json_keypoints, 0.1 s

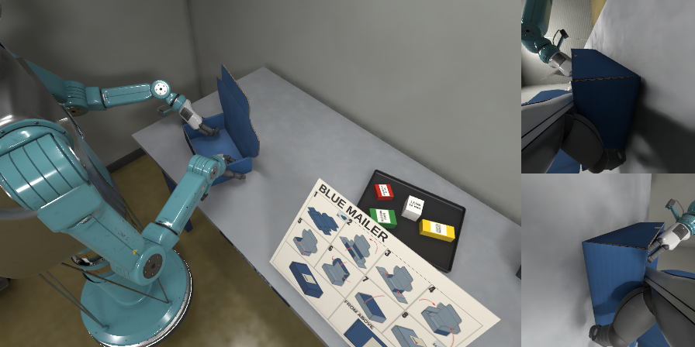R 491 -153 803, 66 -33 -68, 27 94 -20, 39, tips 15 17 124, 20 71 124, 4 72 125. L 552 78 806, 70 -19 -69, 25 97 0, 36, tips 15 -21 124, 21 -71 125, 4 -72 125. Base. Camera 98 -679 1622, 42 45 -79, 74 -68 1
{"right": {"points": [412.5, -112.9, 884.4, 483.5, -180.8, 809.4, 499.3, -125.2, 797.4], "thumb": [15.0, 17.3, 123.7], "index": [20.2, 71.0, 124.4], "middle": [3.7, 71.7, 125.3]}, "left": {"points": [467.6, 100.2, 889.1, 558.7, 104.8, 806.4, 544.6, 51.0, 806.6], "thumb": [15.1, -20.9, 124.0], "index": [21.4, -71.2, 124.7], "middle": [3.8, -71.9, 124.7]}, "base": [0.0, 0.0, 0.000]}

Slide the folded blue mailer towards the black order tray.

{"right": {"points": [410.0, -113.3, 879.2, 482.0, -181.5, 805.4, 497.8, -125.6, 793.1], "thumb": [14.7, 20.9, 124.0], "index": [22.2, 79.0, 125.4], "middle": [3.7, 71.2, 125.1]}, "left": {"points": [466.1, 101.3, 885.5, 558.0, 106.2, 803.5, 543.7, 51.8, 803.6], "thumb": [15.6, -20.8, 124.0], "index": [21.4, -72.4, 125.7], "middle": [3.8, -72.2, 124.7]}, "base": [0.0, -0.1, 0.000]}
